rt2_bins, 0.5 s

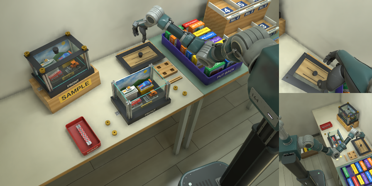R 241 -747 215, 2 0 -100, 23 -97 0, 57, tips 15 11 124, 24 83 125, 6 83 126, -10 41 66, -22 39 59. Base. Camera 639 327 1130, -22 -59 -78, -94 34 0

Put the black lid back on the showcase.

0 115 102 43 128 128 128 103 128 128 128 128 128 128 128 128 128 128 128 128 128 128 128 128 128 128
